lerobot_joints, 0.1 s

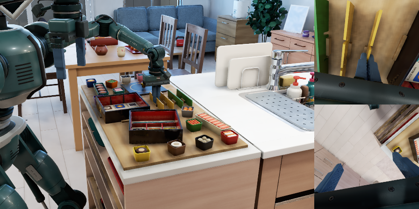R joints -21 135 47 97 -47 99 -143, 392 -273 359, 0 0 -100, 0 100 0, 110. L joints 107 60 -124 90 -81 71 -33, 481 380 39, 0 0 -100, -86 -51 0, 3. Torso joints 375. Base. Camera 750 -1057 590, -17 92 -37, 98 18 0
{"right_j1.pos": -21.4, "right_j2.pos": 135.0, "right_j3.pos": 46.5, "right_j4.pos": 96.6, "right_j5.pos": -46.5, "right_j6.pos": 98.6, "right_j7.pos": -143.3, "right_grip.pos": 100, "left_j1.pos": 107.2, "left_j2.pos": 60.1, "left_j3.pos": -123.7, "left_j4.pos": 90.4, "left_j5.pos": -81.3, "left_j6.pos": 71.3, "left_j7.pos": -32.8, "left_grip.pos": 3, "t1.pos": 375.1, "forward.pos": 0.0, "left.pos": 0.0, "turn_left.pos": 0.0}

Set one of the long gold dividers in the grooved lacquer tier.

{"right_j1.pos": -21.3, "right_j2.pos": 134.9, "right_j3.pos": 46.5, "right_j4.pos": 96.7, "right_j5.pos": -46.5, "right_j6.pos": 98.6, "right_j7.pos": -143.3, "right_grip.pos": 100, "left_j1.pos": 108.2, "left_j2.pos": 60.4, "left_j3.pos": -123.3, "left_j4.pos": 90.9, "left_j5.pos": -80.9, "left_j6.pos": 72.6, "left_j7.pos": -32.7, "left_grip.pos": 0, "t1.pos": 375.3, "forward.pos": -0.1, "left.pos": 0.0, "turn_left.pos": 0.0}
